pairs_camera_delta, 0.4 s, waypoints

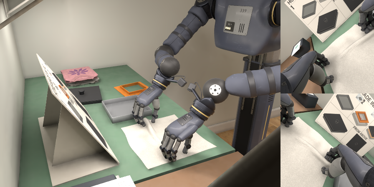R 30 105 927, 2 92 40, -88 20 -42, 28, tips 15 25 125, 21 68 125, 4 69 125, -13 67 122, -28 70 110. L 112 179 753, 1 92 40, 95 -14 28, 39, tips 15 -19 124, 21 -71 125, 4 -75 126, -12 -72 122, -28 -75 109. Camera 483, -2 -92 -40

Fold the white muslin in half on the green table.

R: position x=+0 y=+1 z=+1 rotation rx=+0.1 ry=+0.0 rz=-0.1 grip=-14 thumb thumb_x=+0 thumb_y=+8 thumb_z=+0 index index_x=+0 index_y=-7 index_z=+1 middle middle_x=+0 middle_y=-8 middle_z=+0 ring ring_x=+0 ring_y=-10 ring_z=+0 little little_x=+0 little_y=-9 little_z=+0 | L: position x=+1 y=+2 z=+1 rotation rx=+0.1 ry=+0.1 rz=-0.3 grip=-14 thumb thumb_x=+0 thumb_y=-8 thumb_z=+0 index index_x=+0 index_y=+8 index_z=+0 middle middle_x=+0 middle_y=+5 middle_z=+0 ring ring_x=+0 ring_y=+8 ring_z=+0 little little_x=+0 little_y=+8 little_z=+0
